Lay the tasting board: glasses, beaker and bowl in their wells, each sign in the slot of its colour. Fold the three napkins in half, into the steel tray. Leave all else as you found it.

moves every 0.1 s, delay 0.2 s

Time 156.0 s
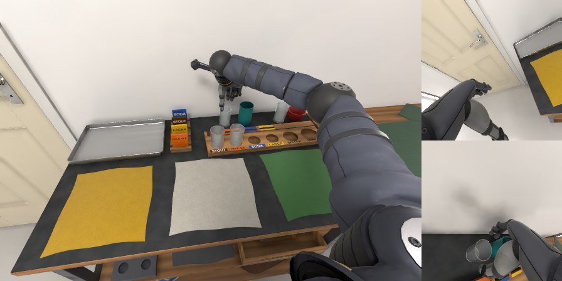C542 R520602415500600500544500590068t515505625i524588626m506588625r490540566l479539559e571556340 L367572272500600500548500412096t515512623i521394624m504394625r487393622l472396602e374574189 E471543

R500515500
R500507499
hold
R501500500
hold
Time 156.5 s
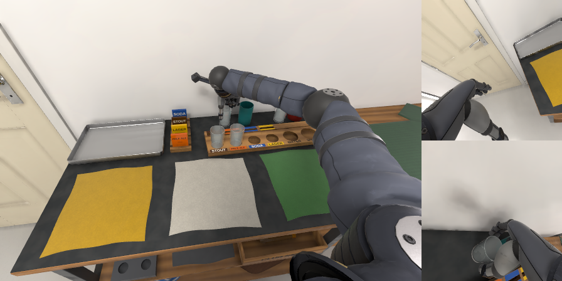C542 R520612416500600500544500590068t515505625i524588626m506588625r490540566l479539559e570559340 L367572272500600500548500412096t515512623i521394624m504394625r487393622l472396602e374574189 E471543

Rt500503500i500497500m500497500
R500500500t500511500i500489500m500488500
Rt500511500i500489500
Rt500511500i500489500m500488500
Rt500508500m500495500
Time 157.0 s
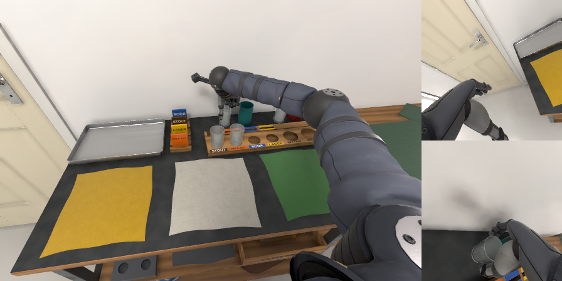C542 R520612416500600500544500590061t515509625i524585626m506584625r490540566l479539559e570559340 L367572272500600500548500412096t515512623i521394624m504394625r487393622l472396602e374574189 E471543

Rt500499500i500499500m500499500
Rt500505499i499498499m500498499r500501499l500501499
Rt501511498i499496499m500495498r500500497l500500498
Rt501514498i499494499l501500497
Rm500494499r500500497l501500497
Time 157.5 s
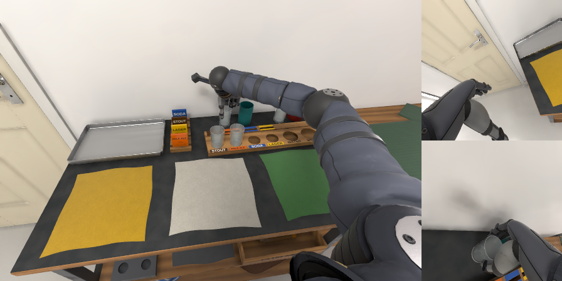C542 R520612416500600500544500590046t515515625i524576626m506576625r490540566l479539559e570559340 L367572272500600500548500412096t515512623i521394624m504394625r487393622l472396602e374574190 E471543

Rt500514498i499492499m500492499r500500497
Rr500500497l500500498
Rt500515498m500492498r500500497l500500498
hold
Rr500500497l500501498
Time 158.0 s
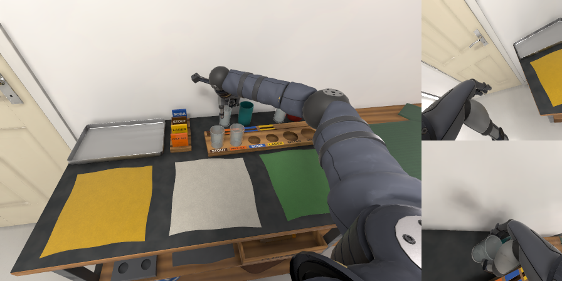C542 R520612416500600500544500590043t515516624i524574625m506575625r491540561l479539555e570559340 L367572272500600500548500412096t515512623i521394624m504394625r487393622l472396602e374574190 E471543

R500499500
R500495500
R500488499r499501499l500501498
R500480499
R501473498
R506471492i500493499r500501499l500501499
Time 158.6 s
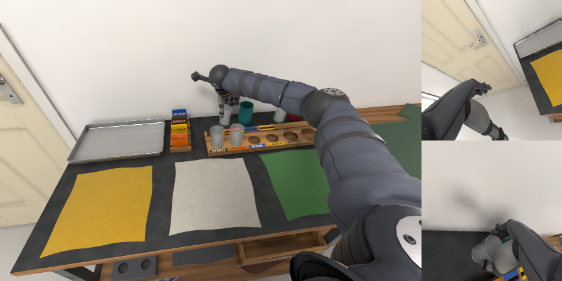C542 R520610416500600500544500590043t515516625i524574625m506574625r490540558l479540552e570558340 L367572272500600500548500412096t515512623i521394624m504394625r487393622l472396602e374574189 E471543

R512473485
R518483478
R523493473r500502499
R525499471e535496486
R526500471499500499500
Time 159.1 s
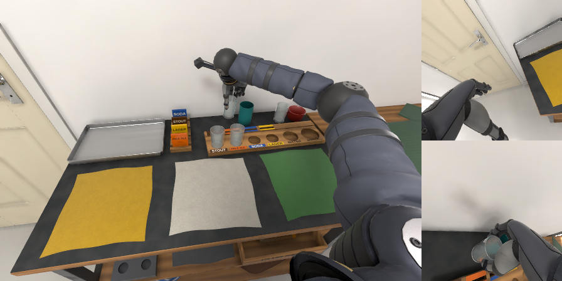C542 R524597410500600501544500590043t515516625i524574625m506574625r490541556l478542551e578554338 L367572272500600500548500412096t515512623i521394624m504394625r487393622l472396602e374574189 E471543

R525500471
R525501470
R525501471
R524502472
R519509477
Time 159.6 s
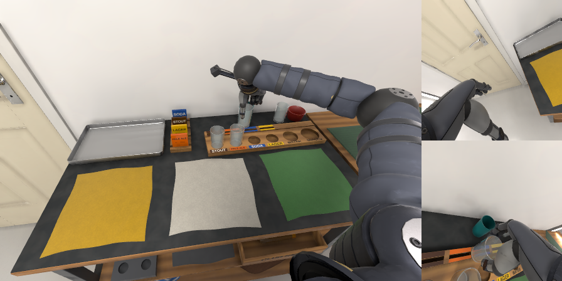C542 R538597394501600500544499590043t515516625i524574625m506574625r490543556l478542550e596553329 L367572272500600500548500412096t515512623i521394624m504394625r487393622l472396602e374574189 E471543

R513516485
R507518493
R502515498
R500508500
hold
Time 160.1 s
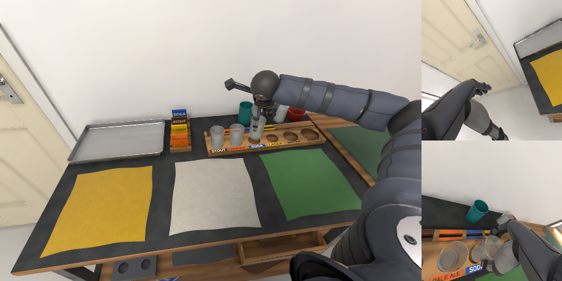C542 R547603384500600500544500590043t515516625i524574625m506574625r490543556l478542550e606554321 L367572272500600500548500412096t515512623i521394624m504394625r487393622l472396602e374574189 E471543

hold
hold
R499502500
R499504500500500501500
R499505500
R500504500
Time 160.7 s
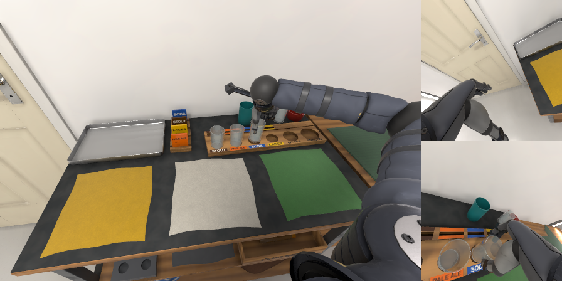C542 R547605384501600500544500590043t515516625i524574625m506574625r490543556l478542550e606555321 L367572272500600500548500412096t515512623i521394624m504394625r487393622l472396602e374574189 E471543

R500503500
R500503500
R500503499
R500504499
R500504500
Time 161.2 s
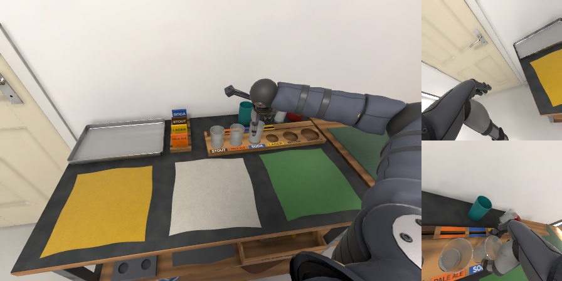C542 R547608384500600500544500590043t515516625i524574625m506574625r490543556l478542550e606556321 L367572272500600500548500412096t515512623i521394624m504394625r487393622l472396602e374574189 E471543

R500503500
R500503500
R500503500
hold
Rt502515497i499494499
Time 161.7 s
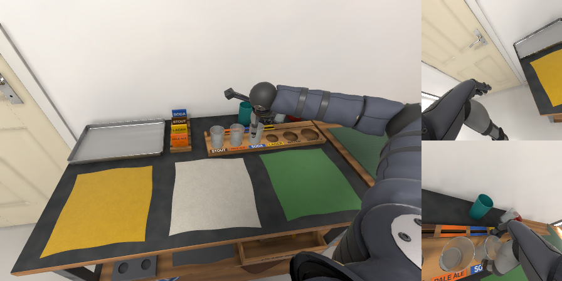C542 R547610384500600500544500590043t515516625i524574625m506574625r490543556l478542550e606556321 L367572272500600500548500412096t515512623i521394624m504394625r487393622l472396602e374574189 E471543

hold
R500502500
R500500500
hold
hold
